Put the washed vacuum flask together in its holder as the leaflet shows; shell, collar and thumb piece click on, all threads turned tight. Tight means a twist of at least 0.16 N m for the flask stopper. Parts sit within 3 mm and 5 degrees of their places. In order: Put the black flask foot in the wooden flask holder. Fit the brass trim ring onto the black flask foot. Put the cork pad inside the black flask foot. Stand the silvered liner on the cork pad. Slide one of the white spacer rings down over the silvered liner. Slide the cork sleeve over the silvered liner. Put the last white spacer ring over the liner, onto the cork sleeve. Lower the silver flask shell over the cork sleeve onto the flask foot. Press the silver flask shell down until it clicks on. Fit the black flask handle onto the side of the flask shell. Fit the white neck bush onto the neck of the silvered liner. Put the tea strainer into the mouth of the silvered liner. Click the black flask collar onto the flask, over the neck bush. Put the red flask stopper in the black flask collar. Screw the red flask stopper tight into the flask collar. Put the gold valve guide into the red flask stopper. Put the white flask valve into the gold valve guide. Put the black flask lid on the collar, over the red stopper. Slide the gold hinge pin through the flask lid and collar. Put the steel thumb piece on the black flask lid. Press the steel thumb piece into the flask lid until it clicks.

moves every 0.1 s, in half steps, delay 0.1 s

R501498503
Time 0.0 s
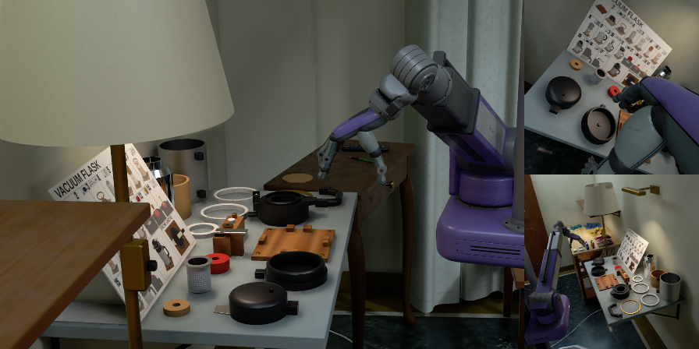C516 R535606615500600500407500536093t515490622i521603619m504605623r487605619l472601598e574567628

R501496503
R501488503e498490499
R499476502e499478497
R499464502e499466497
R501454503e499458497
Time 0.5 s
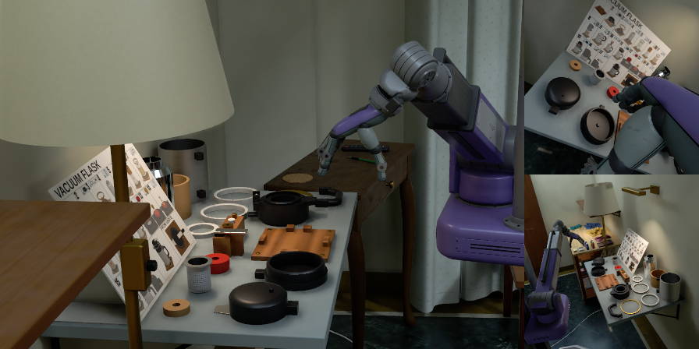C516 R535603615500600500407500536093t515490622i521603619m504605623r487605619l472601598e574564628

R501452503e499456497
R501456503e499458497
R499456502e498458496
R501452503e497456498
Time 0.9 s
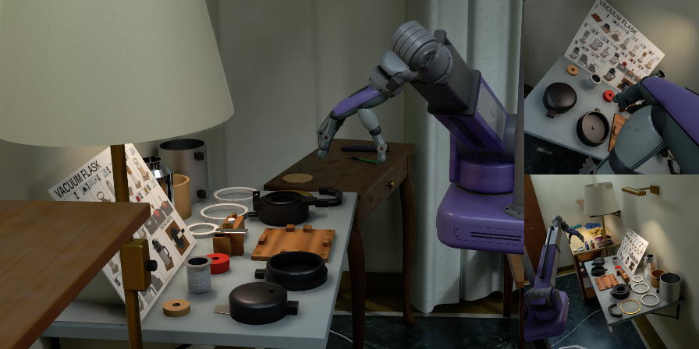C516 R535593615500600500407500536093t515490622i521603619m504605623r487605619l472601598e574553628

R501456503e498458499
R501456503e499458497
R499456502e499458497
R499460502e498460499
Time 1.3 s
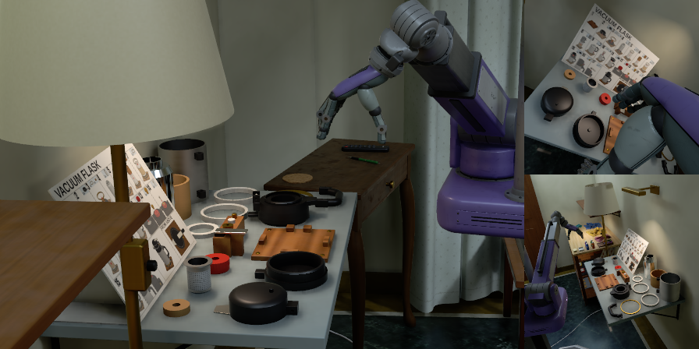C516 R535585615500600500407500536093t515490622i521603619m504605623r487605619l472601598e574546628

R501458503e498460499
R501458503e499460497
R501454503e499456497
R501452503e499454497
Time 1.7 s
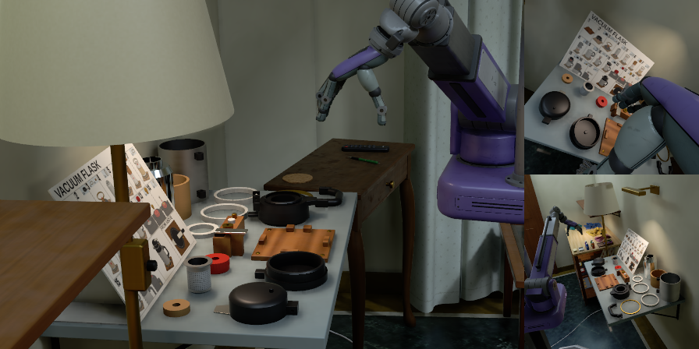C516 R535577615500600500407500536093t515490622i521603619m504605623r487605619l472601598e574538628

R501450503e499452497
R501450503e498452499
R499452502e497454498
R499456502e498458496
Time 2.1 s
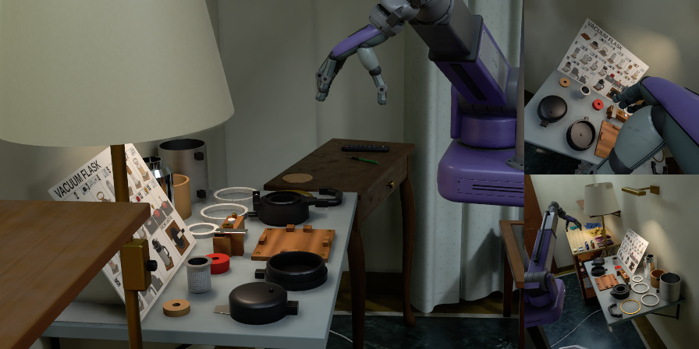C516 R535567615500600500407500536093t515490622i521603619m504605623r487605619l472601598e574528628

R501460503e499462497
R501464503e499466497
R501476503e499478497
R501488503
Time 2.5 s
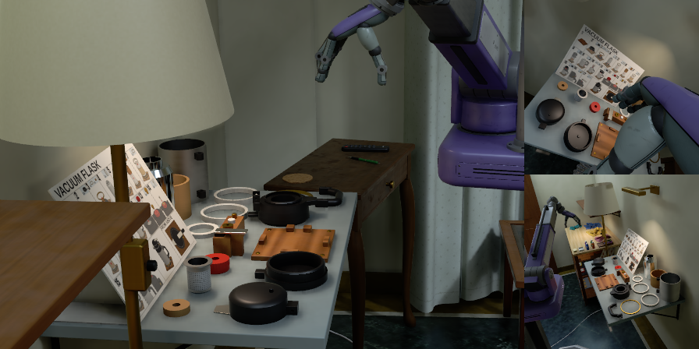C516 R535559615500600500407500536093t515490622i521603619m504605623r487605619l472601598e574520628

hold
hold
hold
hold
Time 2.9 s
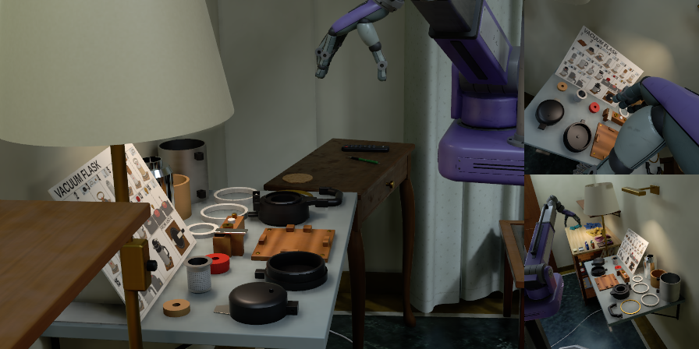C516 R535557615500600500407500536093t515490622i521603619m504605623r487605619l472601598e574518628

B495500492
B485501475
B475502459
R504496500 B470503450
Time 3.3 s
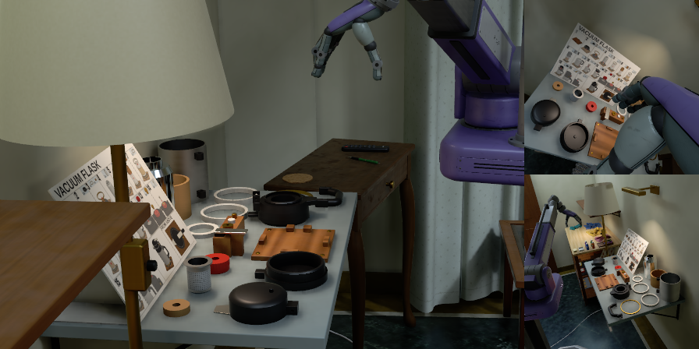C516 R533557620500600500409500542093t515490622i521603619m504605623r487605619l472601598e573518630

B470503450
B476503460
B488501479
hold
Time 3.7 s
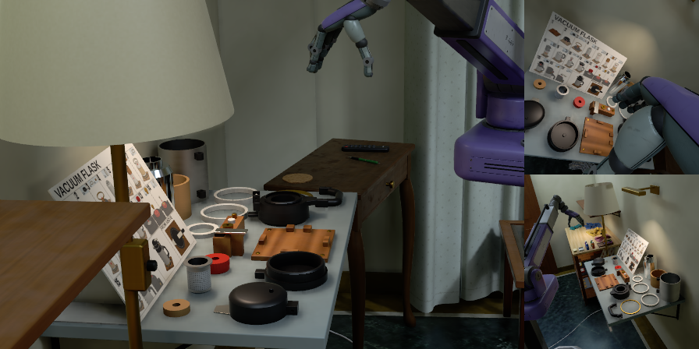C516 R531557627500600500414500552093t515490622i521603619m504605623r487605619l472601598e571518634

hold
hold
hold
Ri500501500
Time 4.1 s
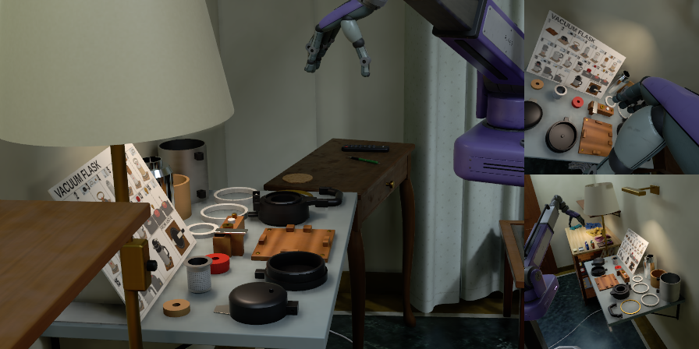C516 R531557628500600500415500552093t515490622i521603619m504605623r487605619l472601598e571518635

Rt500494499i500508497m500504498r500501499
Rt498484495i500516491m500513493r500508496l500504498
Rt498478489i500521486m500519488r500517490l498511492
Rt499480486i500518485m500518486r500523484l497518484
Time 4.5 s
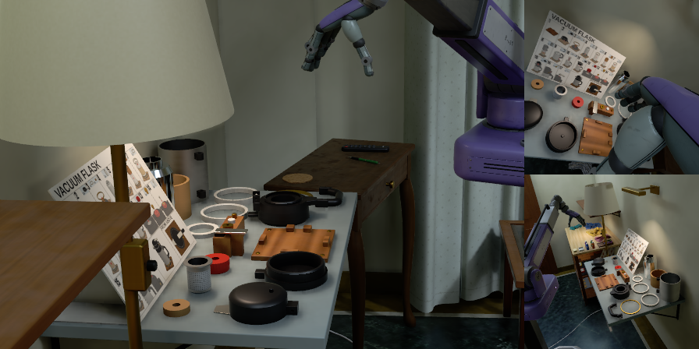C516 R531557628500600500415500552093t514480620i521614614m504613619r487610617l472603597e571518635

Rt501487487i500512487m500516486r500521483l497518482
Rt501493491r500512489l499511488
Rt501497496l500505494
Rl500503496
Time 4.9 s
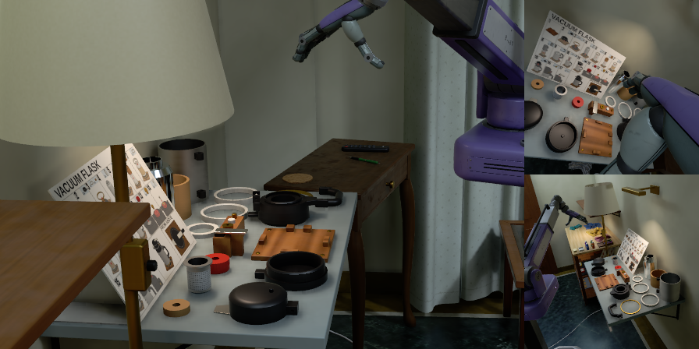C516 R531557628500600500415500552093t514463605i521630600m504632604r487633600l469622579e571518635

R498508506500498500500t501502501i500497503m500496503r500495504l501498503
R495528508500490500500t500504503i500495505m500494505r500494505
R488554511500480500500t500505503
R482582517500470500500t500506505i500497502m500498501
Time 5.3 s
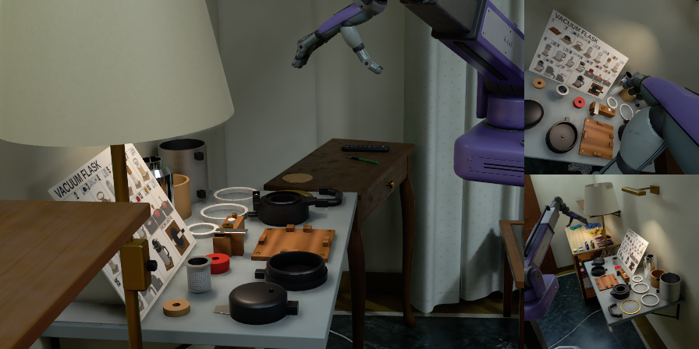C516 R530561629500600500412500548093t515465607i521627603m504628607r487628603l469621581e571520636

R477600521500464500500t500501500m500500501
R478606524497462501500t500501500
R477608521497462501500t500499499m500500501
R476610523499460502500
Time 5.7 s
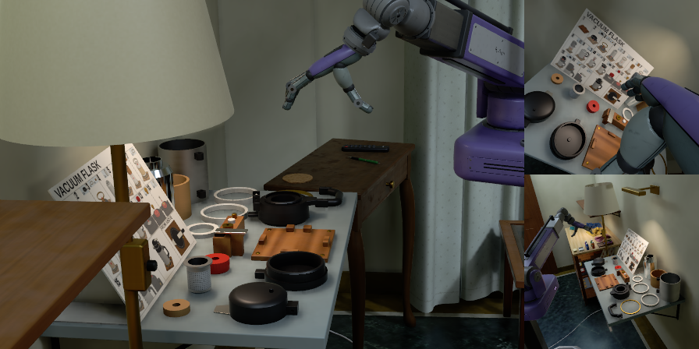C516 R525582633501600500403500524093t515468608i521625604m504627608r487627605l470620582e570537645

R477608521499460502500
R479608522499462502500
R478608524497462501500
R476608523497462501500
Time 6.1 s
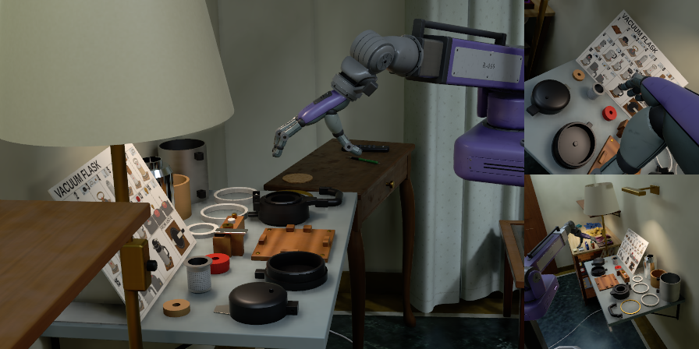C516 R520605637500600501400500497093t515468608i521625604m504627608r487627605l470620582e567557656

R476608523499462502500
R477608521499460502500
R477608521499460502500
R476610523500460500500
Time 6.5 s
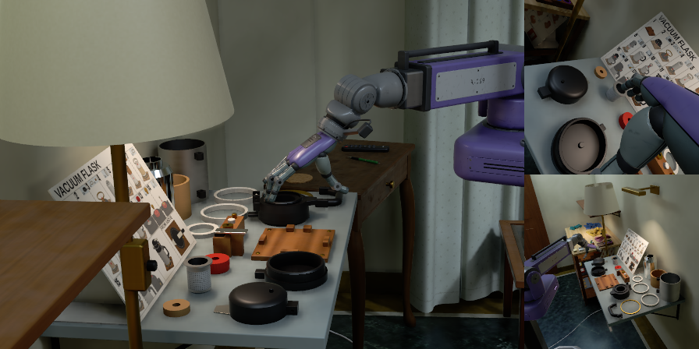C516 R515630641500600500406500466093t515468608i521625604m504627608r487627605l470620582e561579668

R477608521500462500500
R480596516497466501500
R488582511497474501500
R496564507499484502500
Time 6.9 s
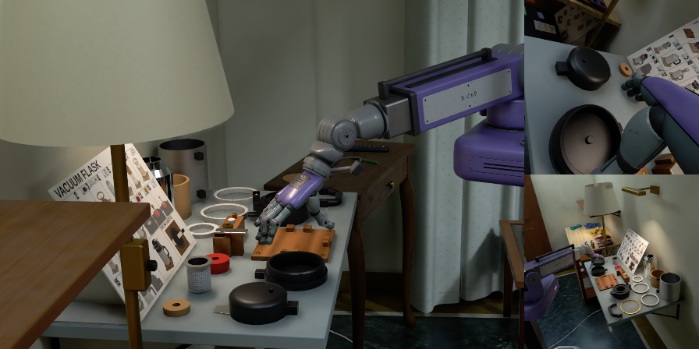C516 R511650644500600500417500444093t515468608i521625604m504627608r487627605l470620582e554596675

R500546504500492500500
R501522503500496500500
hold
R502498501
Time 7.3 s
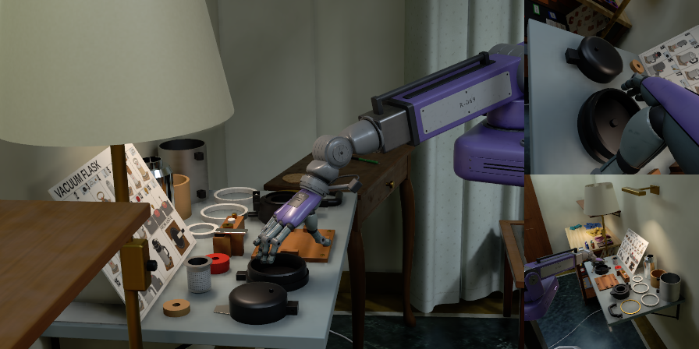C516 R511657644500600500419500441093t515468608i521625604m504627608r487627605l470620582e553601676

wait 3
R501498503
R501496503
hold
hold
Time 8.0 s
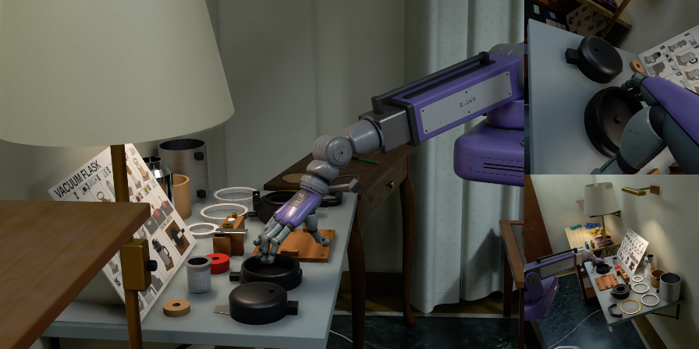C516 R511657644500600500419500441093t515468608i521625604m504627608r487627605l470620582e553601676

hold
R487498501
R471498498
R454498494500498500500
R445498493
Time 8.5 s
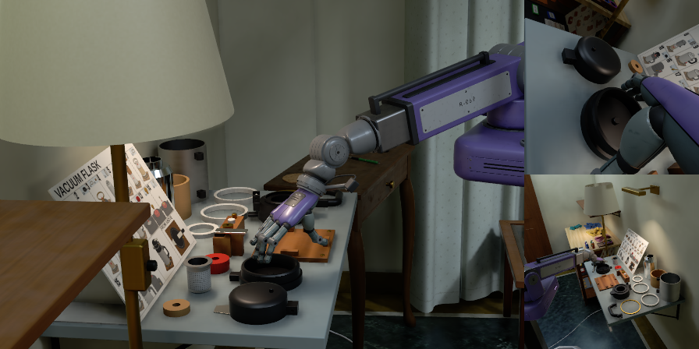C516 R508656644500600500419500441093t515468608i521625604m504627608r487627605l470620582e550601675

R449498494
R464498496
R482498498
hold
